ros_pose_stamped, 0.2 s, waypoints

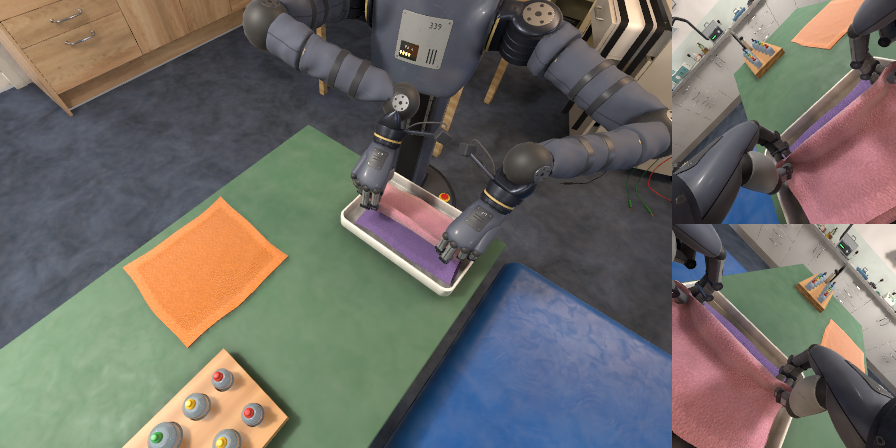R 494 58 61, -4 0 -100, 100 -7 -4, 3, tips 16 41 122, 23 60 124, 6 58 124, -10 43 56, -22 42 51. L 542 251 62, -3 1 -100, -93 37 4, 4, tips 15 -42 122, 23 -61 125, 6 -60 124, -10 -43 56, -22 -42 51. Base. Camera 959 199 679, -49 -26 -83, -46 89 0
right_pose: {position: {x: 0.4937, y: 0.0584, z: 0.0606}, orientation: {x: -0.731, y: -0.682, z: 0.014, w: 0.016}}
right_gripper: {position: 0.0030}
right_thumb: {thumb_x: 0.0162, thumb_y: 0.0410, thumb_z: 0.1224}
right_index: {index_x: 0.0230, index_y: 0.0598, index_z: 0.1241}
right_middle: {middle_x: 0.0062, middle_y: 0.0583, middle_z: 0.1242}
right_ring: {ring_x: -0.0100, ring_y: 0.0426, ring_z: 0.0556}
right_little: {little_x: -0.0219, little_y: 0.0418, little_z: 0.0507}
left_pose: {position: {x: 0.5415, y: 0.2506, z: 0.0618}, orientation: {x: 0.563, y: -0.826, z: -0.015, w: 0.010}}
left_gripper: {position: 0.0040}
left_thumb: {thumb_x: 0.0149, thumb_y: -0.0415, thumb_z: 0.1219}
left_index: {index_x: 0.0232, index_y: -0.0610, index_z: 0.1248}
left_middle: {middle_x: 0.0059, middle_y: -0.0599, middle_z: 0.1240}
left_ring: {ring_x: -0.0100, ring_y: -0.0432, ring_z: 0.0559}
left_little: {little_x: -0.0219, little_y: -0.0419, little_z: 0.0507}
base: {forward: 0.0000, left: 0.0000, turn_left: 0.000}

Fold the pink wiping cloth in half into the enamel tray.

right_pose: {position: {x: 0.5085, y: 0.0545, z: 0.0473}, orientation: {x: -0.731, y: -0.682, z: 0.014, w: 0.016}}
right_gripper: {position: 0.0000}
right_thumb: {thumb_x: 0.0162, thumb_y: 0.0487, thumb_z: 0.1195}
right_index: {index_x: 0.0229, index_y: 0.0564, index_z: 0.1234}
right_middle: {middle_x: 0.0060, middle_y: 0.0543, middle_z: 0.1225}
right_ring: {ring_x: -0.0105, ring_y: 0.0422, ring_z: 0.0562}
right_little: {little_x: -0.0215, little_y: 0.0418, little_z: 0.0506}
left_pose: {position: {x: 0.5563, y: 0.2467, z: 0.0477}, orientation: {x: 0.563, y: -0.827, z: -0.015, w: 0.009}}
left_gripper: {position: 0.0000}
left_thumb: {thumb_x: 0.0160, thumb_y: -0.0466, thumb_z: 0.1200}
left_index: {index_x: 0.0224, index_y: -0.0564, index_z: 0.1231}
left_middle: {middle_x: 0.0057, middle_y: -0.0554, middle_z: 0.1220}
left_ring: {ring_x: -0.0101, ring_y: -0.0427, ring_z: 0.0556}
left_little: {little_x: -0.0212, little_y: -0.0410, little_z: 0.0515}
